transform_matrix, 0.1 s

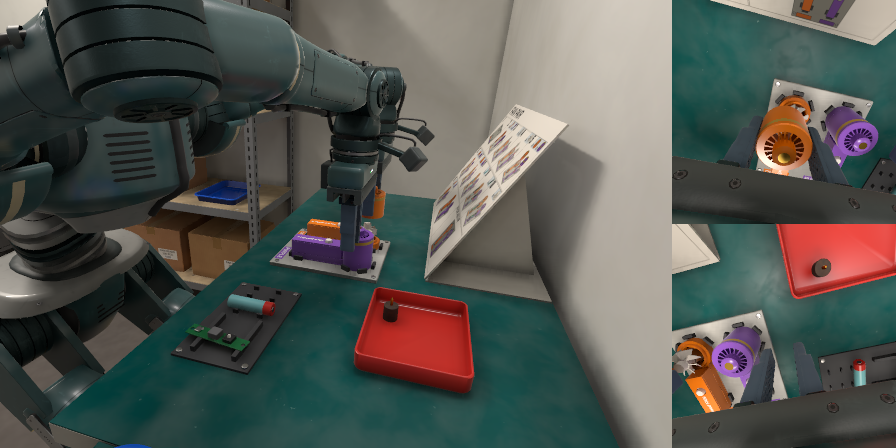R 422 25 884, 0 0 -100, -1 -100 0, 23. L 423 184 889, 0 0 -100, -1 -100 0, 49. Base. Camera 529 -477 1114, -23 90 -37, 96 27 4
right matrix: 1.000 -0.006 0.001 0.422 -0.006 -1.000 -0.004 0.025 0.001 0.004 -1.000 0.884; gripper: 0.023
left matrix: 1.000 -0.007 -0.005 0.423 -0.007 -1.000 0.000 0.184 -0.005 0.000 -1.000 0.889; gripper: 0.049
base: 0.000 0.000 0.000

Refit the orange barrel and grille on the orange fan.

right matrix: 1.000 -0.005 -0.001 0.421 -0.005 -1.000 -0.009 0.019 -0.001 0.009 -1.000 0.873
left matrix: 1.000 -0.006 -0.004 0.424 -0.006 -1.000 -0.006 0.171 -0.004 0.006 -1.000 0.884; gripper: 0.040
